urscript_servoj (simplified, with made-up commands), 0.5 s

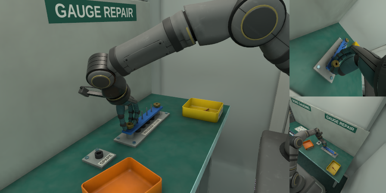R joints -37 46 -18 72 -22 80 119, 526 109 853, 0 0 -100, 0 -100 0, 25, tips 13 21 105, 20 58 106, 5 58 105. Torso joints 462. Base. Camera 199 552 1142, 48 -80 -35, -86 -51 -3
servoj([-0.6374, 0.7948, -0.3129, 1.2496, -0.3761, 1.3935, 2.0724])
rq_move(177)
set_thumb([0.013, 0.021, 0.105])
set_index([0.020, 0.058, 0.106])
set_middle([0.005, 0.058, 0.105])
set_torso([0.462])
set_base([0.000, 0.000, 0.0000])

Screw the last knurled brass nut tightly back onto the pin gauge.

servoj([-0.5699, 0.3828, -0.2367, 1.8897, -0.7564, 0.5142, 1.3675])
rq_move(158)
set_thumb([0.013, 0.018, 0.105])
set_index([0.020, 0.061, 0.105])
set_middle([0.005, 0.061, 0.106])
set_base([0.000, 0.000, -0.0001])
